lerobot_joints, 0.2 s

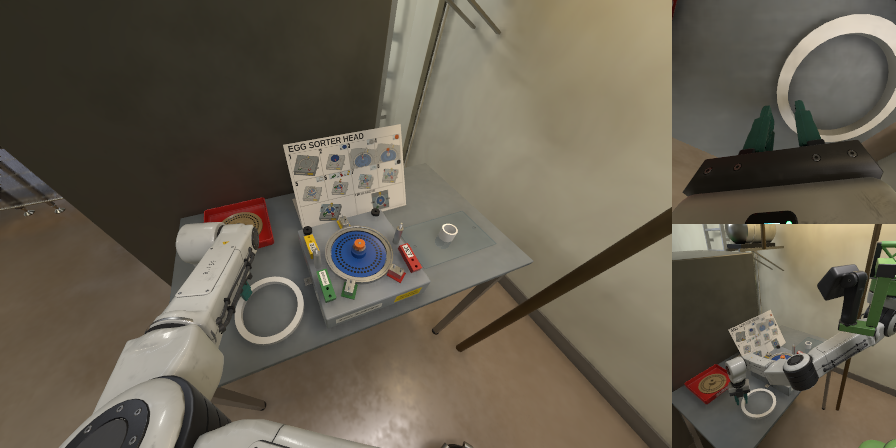R joints -57 74 108 78 102 69 26, 870 236 868, 0 0 -100, -78 -62 0, 31. Torso joints 525. Base. Camera 509 154 1444, 57 -35 -75, -52 -85 0
{"j1.pos": -57.3, "j2.pos": 74.4, "j3.pos": 108.3, "j4.pos": 78.5, "j5.pos": 102.5, "j6.pos": 69.4, "j7.pos": 25.6, "grip.pos": 33, "t1.pos": 525.4, "forward.pos": 0.0, "left.pos": 0.0, "turn_left.pos": 0.0}

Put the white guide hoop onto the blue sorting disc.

{"j1.pos": -57.6, "j2.pos": 73.9, "j3.pos": 107.4, "j4.pos": 78.6, "j5.pos": 103.2, "j6.pos": 70.2, "j7.pos": 25.6, "grip.pos": 33, "t1.pos": 523.8, "forward.pos": 0.0, "left.pos": 0.0, "turn_left.pos": 0.0}
